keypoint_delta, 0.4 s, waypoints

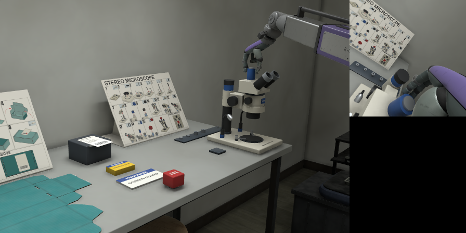R 330 203 1648, 2 100 -1, -62 1 78, 40, tips 15 20 122, 24 75 123, 7 75 123, -9 31 78, -18 32 70. Base. Camera 530, 1 24 97, 100 -3 0

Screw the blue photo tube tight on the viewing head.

R501500500509500539485499464t500506500i500496500m500496500r500499499l500500500 B500500500
